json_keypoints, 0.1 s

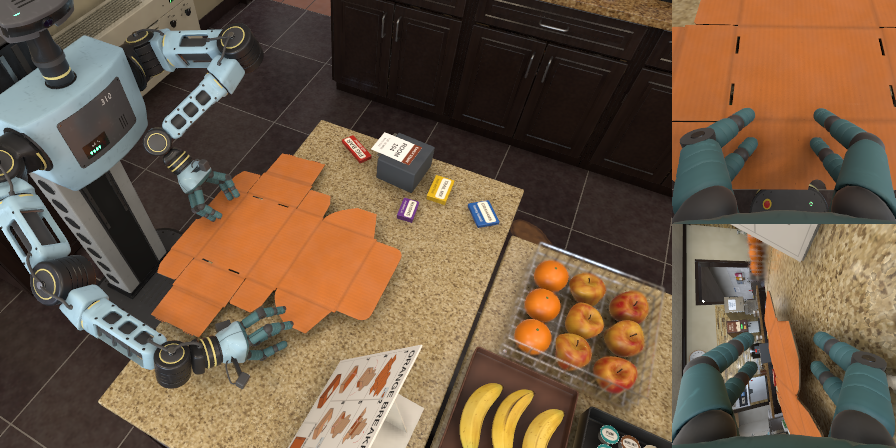R 728 -208 926, 56 79 -26, -15 -21 -97, 61, tips 19 -39 131, 19 39 131, -19 39 131, -19 -39 131. L 406 35 889, 71 -1 -70, -1 -100 0, 60, tips 19 39 131, 19 -38 131, -19 -38 131, -19 39 131. Base. Camera 1046 -546 1883, -28 53 -80, 89 46 -1
{"right": {"points": [661.2, -302.3, 956.8, 734.4, -199.3, 965.0, 722.2, -216.3, 886.7], "thumb": [18.6, -38.6, 131.1], "index": [18.6, 38.7, 131.4], "middle": [-18.6, 38.6, 131.3], "ring": [-18.6, -39.1, 131.4]}, "left": {"points": [321.1, 35.4, 973.8, 406.0, -5.6, 889.4, 406.5, 74.7, 889.1], "thumb": [18.6, 38.5, 130.9], "index": [18.6, -38.0, 130.5], "middle": [-18.6, -38.4, 130.6], "ring": [-18.6, 38.5, 131.2]}, "base": [0.0, 0.0, 0.000]}

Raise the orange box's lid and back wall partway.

{"right": {"points": [660.4, -282.4, 956.6, 733.6, -179.4, 964.9, 721.4, -196.4, 886.4], "thumb": [18.6, -38.8, 131.1], "index": [18.6, 39.0, 131.4], "middle": [-18.6, 38.6, 131.4], "ring": [-18.6, -39.0, 131.5]}, "left": {"points": [321.4, 35.3, 973.5, 406.2, -5.8, 889.0, 406.8, 74.7, 888.8], "thumb": [18.6, 38.4, 131.3], "index": [18.6, -38.3, 130.6], "middle": [-18.6, -38.4, 130.5], "ring": [-18.6, 38.6, 131.1]}, "base": [0.2, 0.0, 0.000]}
